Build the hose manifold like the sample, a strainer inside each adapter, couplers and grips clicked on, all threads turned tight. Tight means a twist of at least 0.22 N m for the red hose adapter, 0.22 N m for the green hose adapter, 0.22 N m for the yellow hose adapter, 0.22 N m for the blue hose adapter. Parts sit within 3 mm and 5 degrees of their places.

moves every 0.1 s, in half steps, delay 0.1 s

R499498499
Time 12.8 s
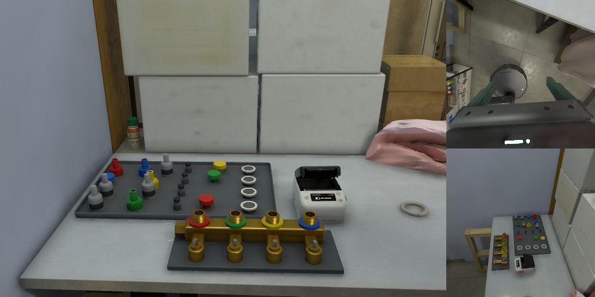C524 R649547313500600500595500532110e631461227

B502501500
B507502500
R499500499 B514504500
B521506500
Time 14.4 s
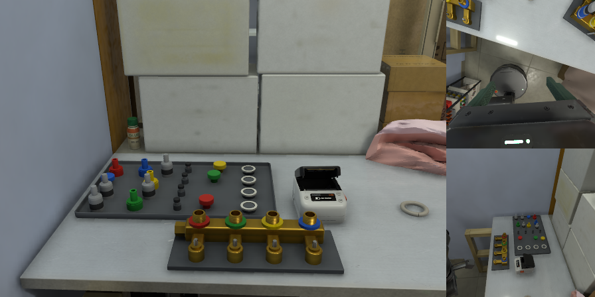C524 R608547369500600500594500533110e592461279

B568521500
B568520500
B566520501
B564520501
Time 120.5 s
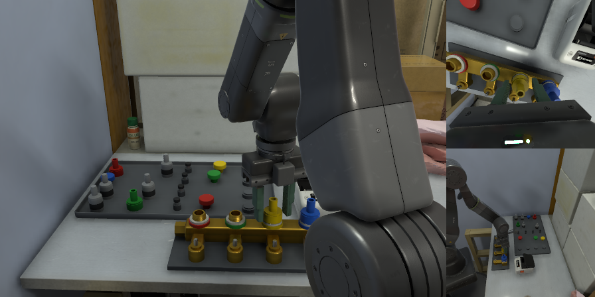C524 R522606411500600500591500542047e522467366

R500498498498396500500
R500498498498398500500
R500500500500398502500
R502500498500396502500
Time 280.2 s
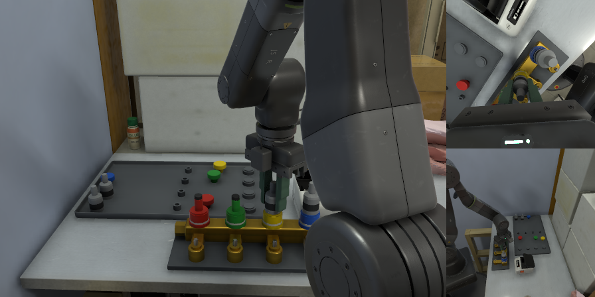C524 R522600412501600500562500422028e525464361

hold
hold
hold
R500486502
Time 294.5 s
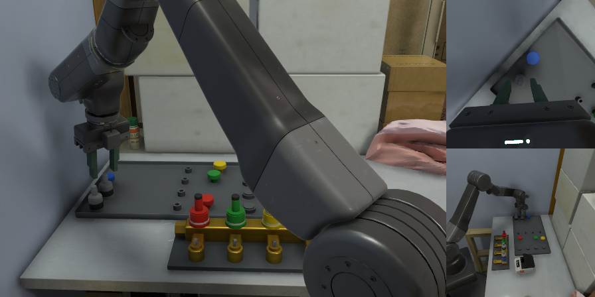C524 R429607457486598514569500572041e480495385

R502552500
R502540500
R502526498
R502512498
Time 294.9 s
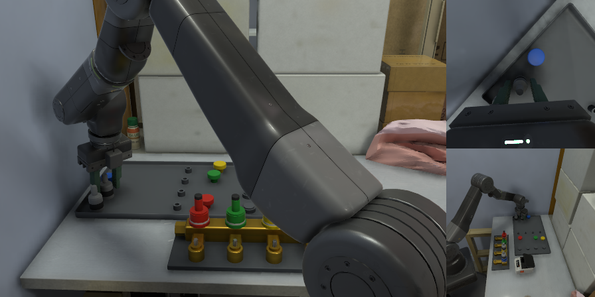C524 R429617457486598514569500572041e477501388

hold
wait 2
R502496500500500500460
hold
hold
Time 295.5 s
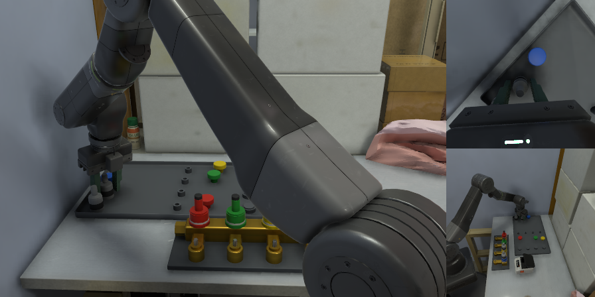C524 R429618457486598514569500572041e476502388

hold
hold
hold
R502484500
R502456500
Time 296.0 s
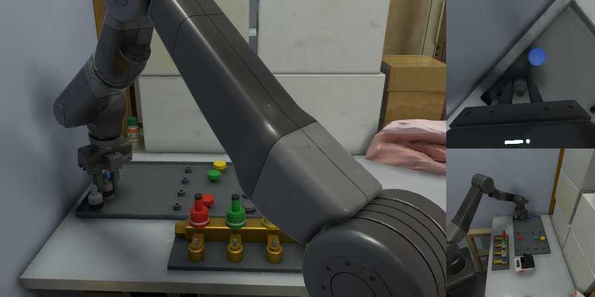C524 R429618457486598514569500572029e476502388

R504426497
R507406495
R518400489
R535404480
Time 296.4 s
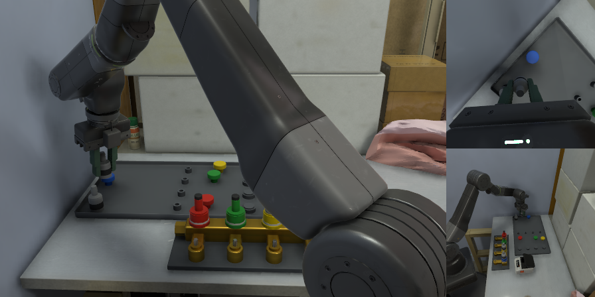C524 R430601456485598514569500572029e480494384

R555422468
R576446457
R587468451
R590480446
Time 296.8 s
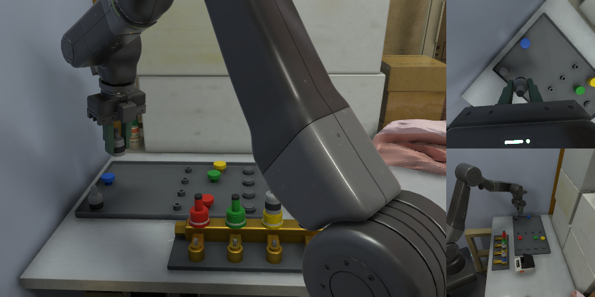C524 R443586449485598514569500572029e492481375

R590486446
R592486446498498498500
R592486446
R592486446500500500500
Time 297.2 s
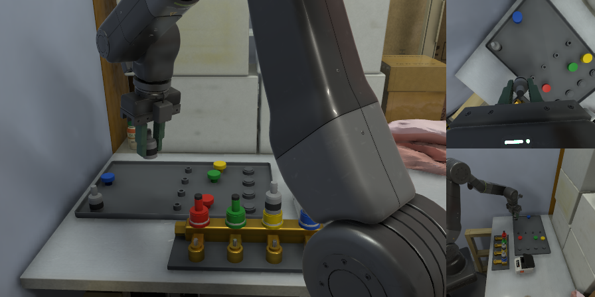C524 R463583437485598513569500573029e505471366

R592488446
R592490446
R590496444500498498500
R590500446
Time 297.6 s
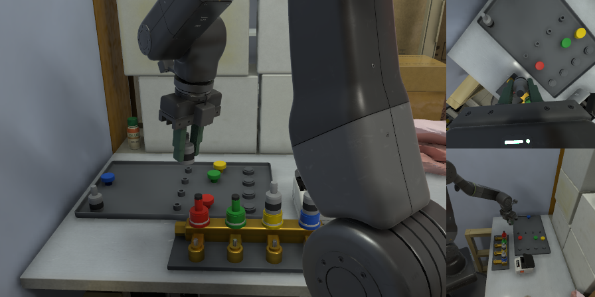C524 R483581425485598514569500573029e518464354

R589508448
R583522449
R562534461
R535540480
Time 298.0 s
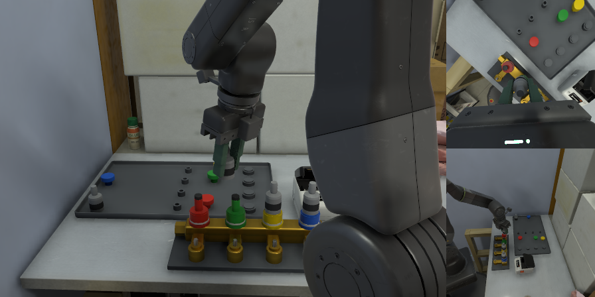C524 R501585414485598514568500573029e528460345

R515534491
R504516497
hold
hold
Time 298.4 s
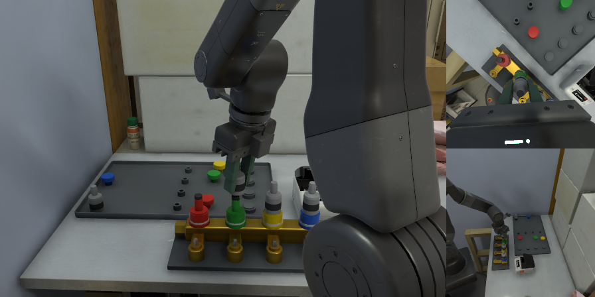C524 R504590412486598513568500573029e527461348

hold
hold
R498500500
hold
hold
R500500500
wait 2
R500506500
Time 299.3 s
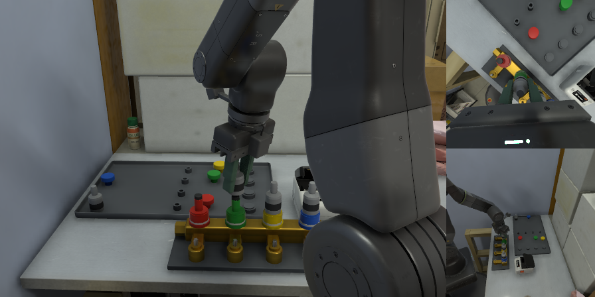C524 R504590412486598513568500573029e527461348

R500512500
R500512498
R500512498
R500512500
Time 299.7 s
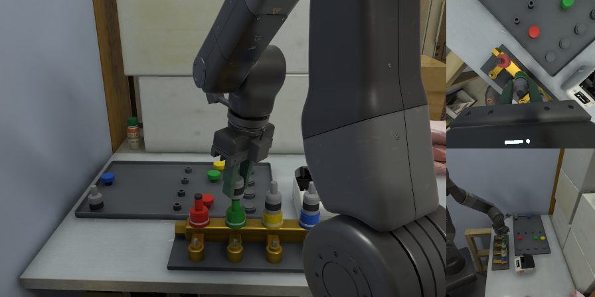C524 R504593412486598513568500573029e525461350

R502512500
R502512500
R500512498
hold
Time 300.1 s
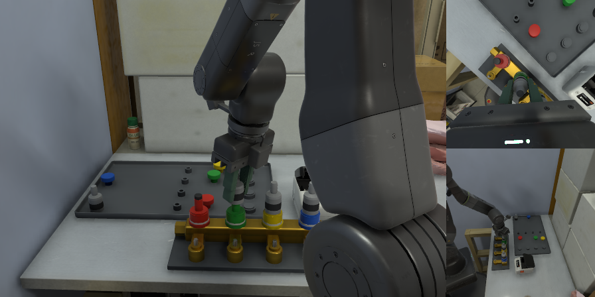C524 R504596413486598513568500573029e524462353

hold
R502500500
hold
hold
R500506500
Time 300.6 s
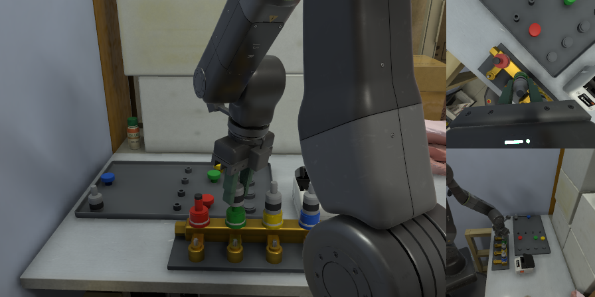C524 R504596412486598513568500573029e523462353

R500514500
R500516500
R500516500
R500516500
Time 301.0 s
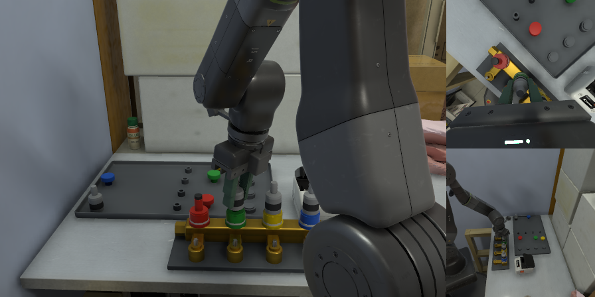C524 R504599413486598513568500573029e522463356

R500514500
R498520502
R498528502
R498534502
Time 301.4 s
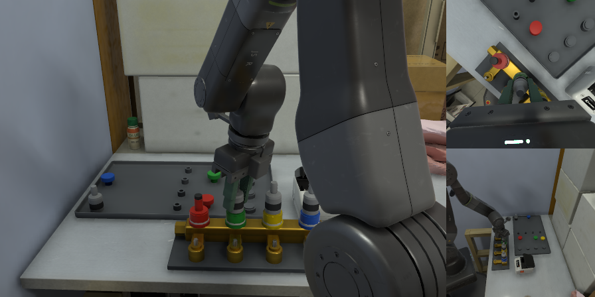C524 R504600412485598514568500573029e521464357

R496538503
R498536502
hold
hold
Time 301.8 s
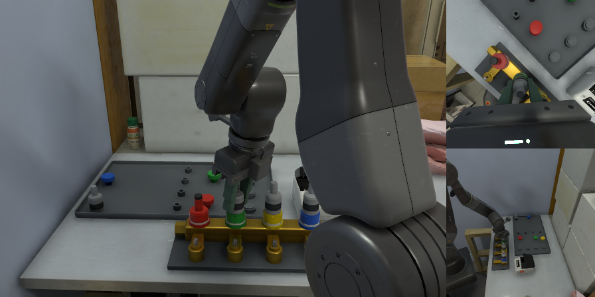C524 R504601412485598514568500573029e521464358

R498534502
R498524502498500498500
R500512502
R500502500
R500494500
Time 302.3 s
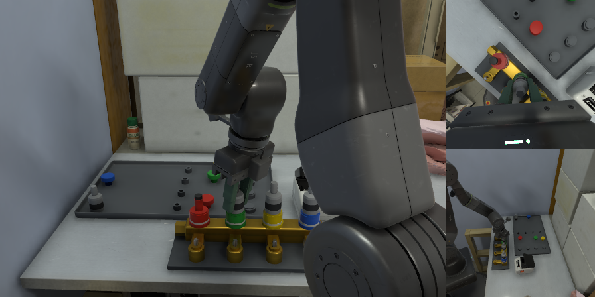C524 R504601412485598514568500573029e521464358

hold
hold
R500492500498500498512
hold
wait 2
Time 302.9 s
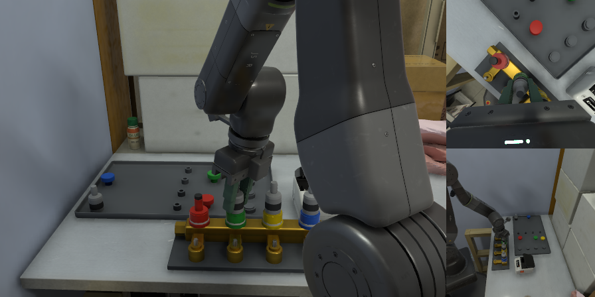C524 R504601412485598514568500573029e521464357

hold
hold
R502498500
R502474500
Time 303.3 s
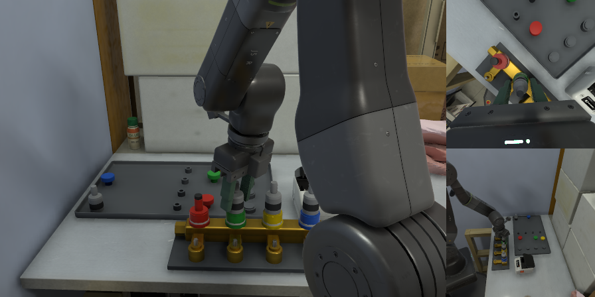C524 R504600413486598513568500573041e522463357

R500446500
R496422499500498500500
R487408504
R466412512500496500500
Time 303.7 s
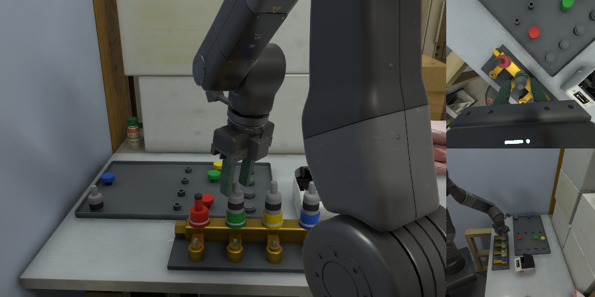C524 R503589413486598513568500574041e527461347

R445428522500494500500
R424458529500494500500
R411482536500494500500
R407504536500494500500
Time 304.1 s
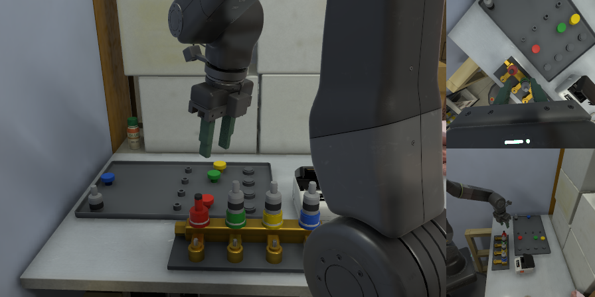C524 R494574416485598513565500576041e529460342

R407518536500494502500
R409526536500494502500
R410528534500494502500
R410530534500492502500
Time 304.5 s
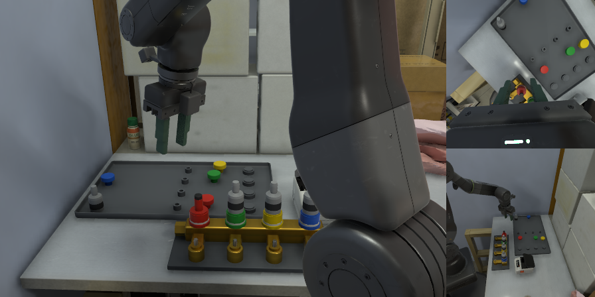C524 R471576425485598512562500579041e516464353

R410532534500492502500
R411532536500494500500
R412534533500494500500
R414538533500494502500
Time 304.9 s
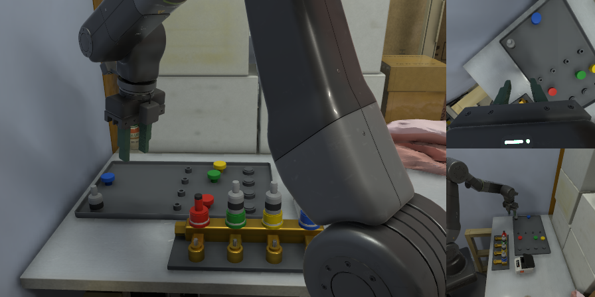C524 R451584433484598511557500582041e501471364

R418544530500494502500
R426552529502494502500
R437558525502494502500
R462554515
